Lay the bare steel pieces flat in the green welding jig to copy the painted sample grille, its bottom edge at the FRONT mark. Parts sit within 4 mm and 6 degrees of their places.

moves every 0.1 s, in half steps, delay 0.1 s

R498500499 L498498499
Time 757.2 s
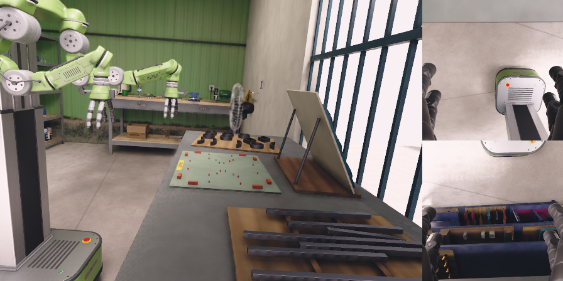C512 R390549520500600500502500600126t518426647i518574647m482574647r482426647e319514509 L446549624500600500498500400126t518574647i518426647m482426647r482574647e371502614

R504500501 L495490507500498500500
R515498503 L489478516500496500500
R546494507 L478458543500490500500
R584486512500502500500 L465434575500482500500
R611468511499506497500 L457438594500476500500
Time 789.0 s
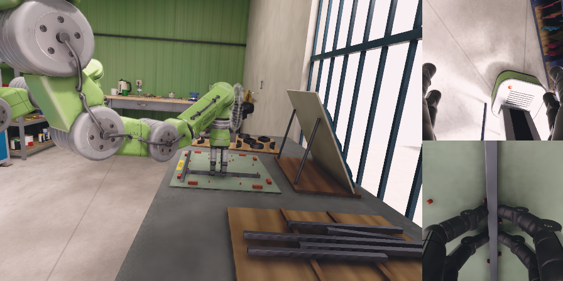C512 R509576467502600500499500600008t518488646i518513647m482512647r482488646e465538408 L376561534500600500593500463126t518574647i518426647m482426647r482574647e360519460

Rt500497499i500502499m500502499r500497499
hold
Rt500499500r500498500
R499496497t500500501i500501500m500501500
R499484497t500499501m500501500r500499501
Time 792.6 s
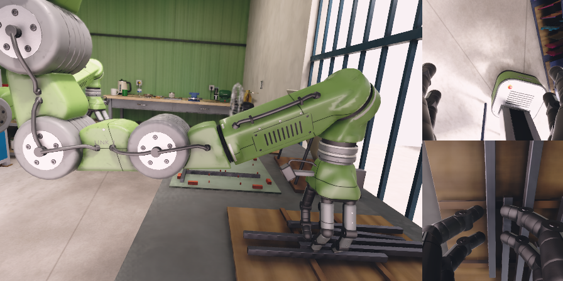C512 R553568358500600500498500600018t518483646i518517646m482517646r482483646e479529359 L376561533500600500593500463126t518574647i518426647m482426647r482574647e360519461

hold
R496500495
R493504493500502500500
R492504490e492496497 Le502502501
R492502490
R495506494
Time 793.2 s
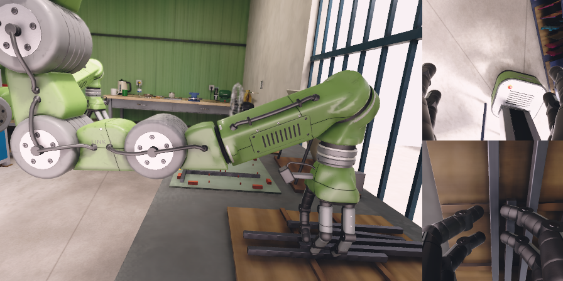C512 R552569357500600500499500600018t518483646i518517646m482517646r482483646e478529359 L376561533500600500593500463126t518574647i518426647m482426647r482574647e360520461

R497514498
R498512499
hold
R497498493
R496498488
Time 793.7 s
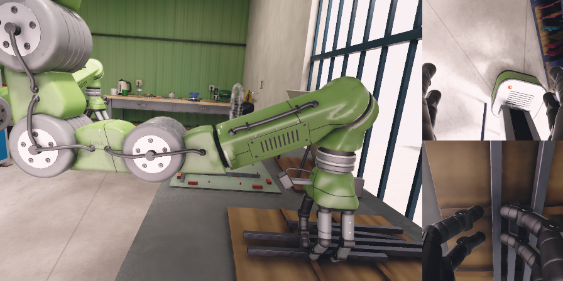C512 R552571356500600500499500600018t518483646i518517646m482517646r482483646e478530358 L376561533500600500593500463126t518574647i518426647m482426647r482574647e360520461

R497498486
R499500484
R499500484
R497500486i500499500
R499498494
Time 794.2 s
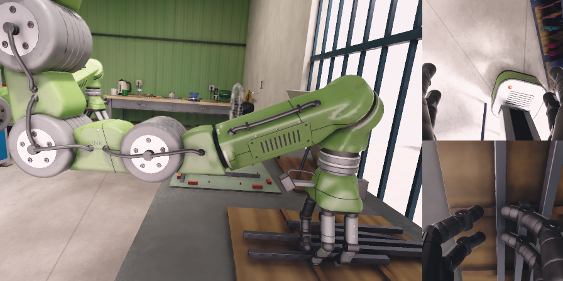C512 R551571353500600500499500600019t518483646i518518646m482518647r482483646e478530357 L376561534500600500593500463126t518574647i518426647m482426647r482574647e360520461

R498496506
R498492513
R497490515
R498492510
hold
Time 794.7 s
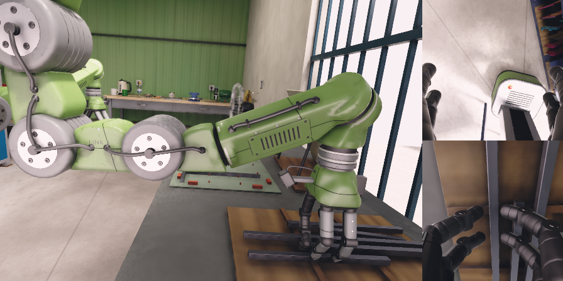C512 R551569355500600500499500600019t518483646i518517646m482518646r482483646e478529358 L376561533500600500593500463126t518574647i518426647m482426647r482574647e360520461

hold
hold
R498498496
R497498493
R497510493
R498524496
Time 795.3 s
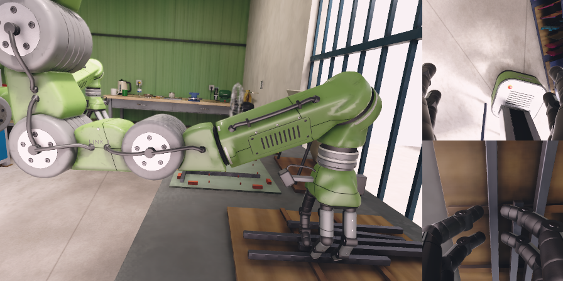C512 R551569354500600500499500600019t518483646i518517646m482518646r482483646e478529358 L376561533500600500593500463126t518574647i518426647m482426647r482574647e360520461

R497520493
R500506490
R499498494
R498498503t500502500i500501500m500501500r500502500
R497498508t500504500r500505500
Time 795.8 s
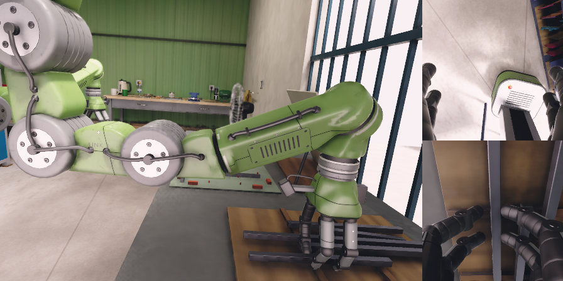C512 R551573353500600500499500600019t518483646i518518646m482518646r482483646e478532357 L376561533500600500593500463126t518574647i518426647m482426647r482574647e360520461

R498500506
Rt500504500r500505500
Rt500504500r500505500
R497498501t500505498i500491497m500491497r500509497
Rt500517491i500472487m500472487r500526485
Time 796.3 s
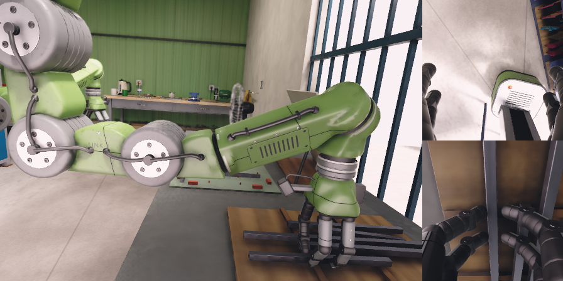C512 R551573354500600500499500600015t518487646i518518646m482518646r482488647e478532358 L376561533500600500593500463126t518574647i518426647m482426647r482574647e360520461

R497496501t500527482i500458473m500458473r500539471
R497484501t500529480i500458470m500457469r500542466
R494470508m500458471r500541468
R484464533m500459471
R472464561t500527482
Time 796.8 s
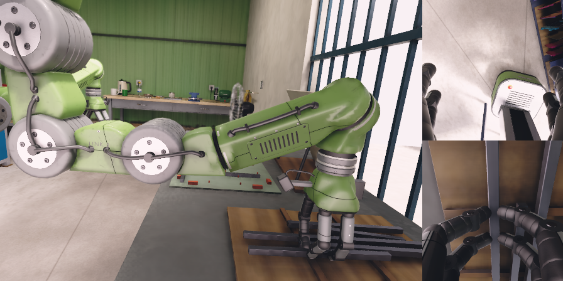C512 R551571355500600500499500600005t518492644i518513644m482513644r482492644e477530358 L376561533500600500593500463126t518574647i518426647m482426647r482574647e360520461

R462476590
R453490611
R450496618
R451496620
R450498618
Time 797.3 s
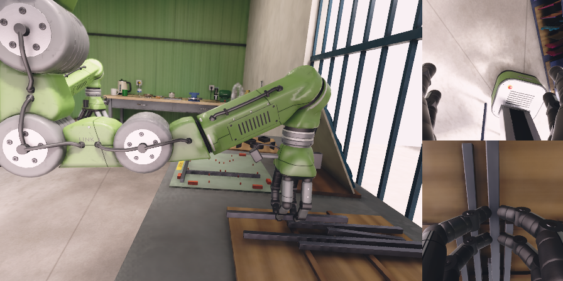C512 R541566380500600500499500600005t518492644i518513644m482513644r482492644e470530367 L376561534500600500593500463126t518574647i518426647m482426647r482574647e360520461

R450498618
R450496618
R451496620
R450498618
R450498618
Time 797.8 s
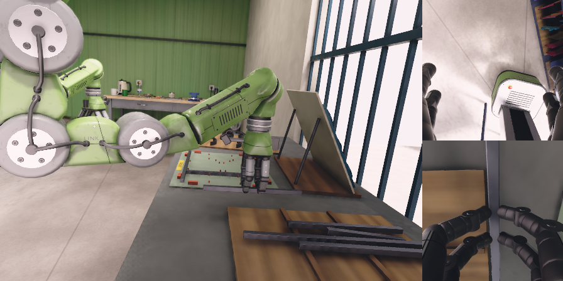C512 R528566414500600499499501600005t518492644i518513644m482513644r482492644e465531379 L376561533500600500593500463126t518574647i518426647m482426647r482574647e360520461

R452498615
R455498607
R466508581
R476520552
R488522524
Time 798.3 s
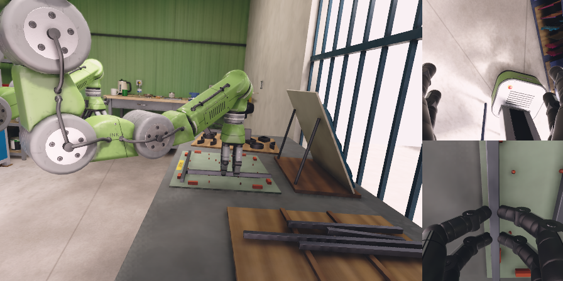C512 R517567442500600499499501600005t518492644i518513644m482513644r482492644e465532393 L376561534500600500593500463126t518574647i518426647m482426647r482574647e360520461

R497518505
R499510497
hold
hold
hold
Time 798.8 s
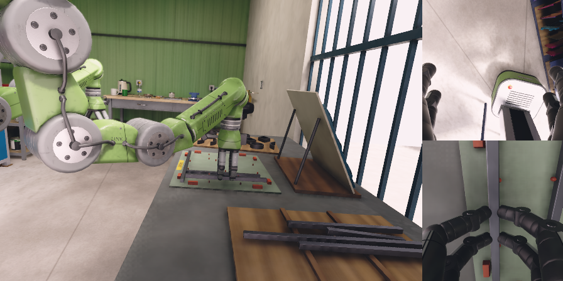C512 R515572447500600500499500600005t518492644i518513644m482513644r482492644e464537395 L376561534500600500593500463126t518574647i518426647m482426647r482574647e360520461

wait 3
R499496497
hold
R499496497
Rt500527483m500458470r500540469
hold
R498500496500502500500
R499504494
R499508494500502500500
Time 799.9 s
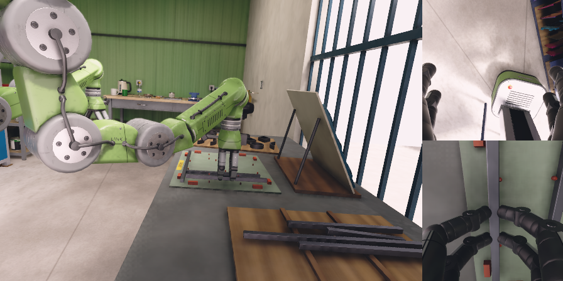C512 R515573446500600500500500600005t518492644i518513644m482513644r482492644e465537394 L376561534500600500593500463126t518574647i518426647m482426647r482574647e360520461

R498508496
R496508499e498504499
R492508497e497502498
R492506497e493498495 Le501502503
R494502498e495496497 Le501504503
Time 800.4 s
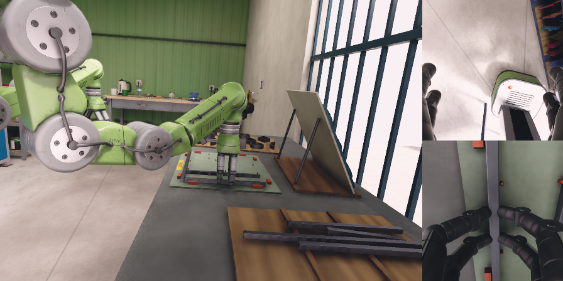C512 R514576446500600500500500600005t518492644i518513644m482513644r482492644e464539394 L376561534500600500593500463126t518574647i518426647m482426647r482574647e360519461

R495500497t500514493i500476488m500476488r500523488
R497500498t500501500i500499500m500499500r500501500
R497500498t500499500i500501500m500501500r500499500
Rt500499499i500502500m500501500r500499499
Rr500500499
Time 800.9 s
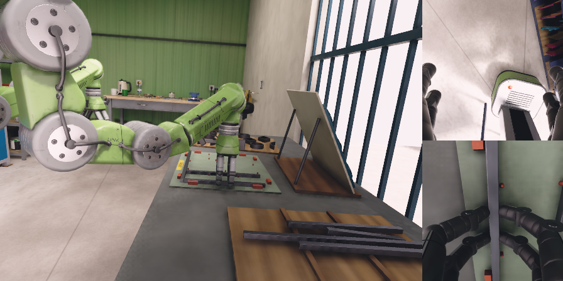C512 R514576446500600500500500600009t518490645i518515645m482515645r482490645e463538393 L376561534500600500593500463126t518574647i518426647m482426647r482574647e360520461

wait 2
Ri500499500
hold
R499492497t500501500m500499499
R499480497
R501458498i500498499r500502500
R505434496t500499501i500499500r500499500
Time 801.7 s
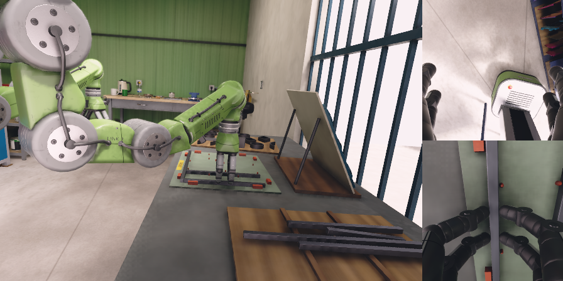C512 R514574446500600500500500600010t518490644i518515645m482515645r482489645e463537393 L376561534500600500593500463126t518574647i518426647m482426647r482574647e360520461

R505432496t500495502i500501501m500501501r500495501
R502450497t500494502i500502501m500502502r500493501
R499472497i500502501
R499488497t500497501i500502501r500496501
Rm500501501
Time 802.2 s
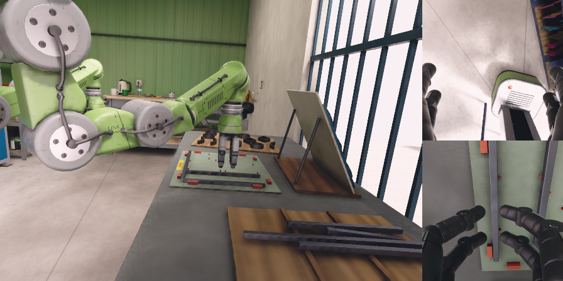C512 R515561446500600500500500600015t518485646i518516646m482517646r482485646e464526394 L376561534500600500593500463126t518574647i518426647m482426647r482574647e360520461

hold
Rt500499500
B503501500
B511504501
B522508501
B532512501
